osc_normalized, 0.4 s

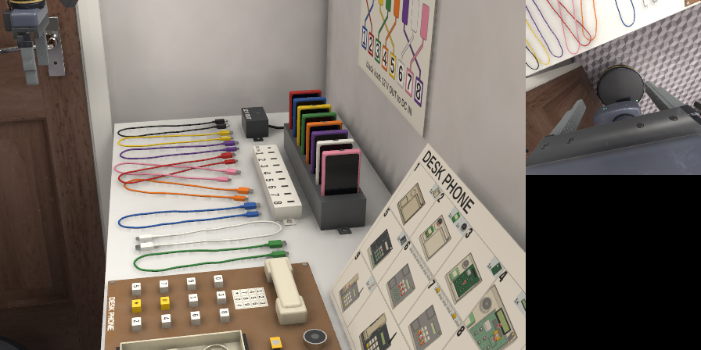R 397 -27 1089, 0 0 -100, 0 -100 0, 110. Base. Camera 706 -1435 1535, 8 89 -44, 100 -9 -1

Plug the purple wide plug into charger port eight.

[-0.012, 0.001, 0.003, 0.000, 0.000, 0.000, -1.00, 0.053, 0.004, 0.005]
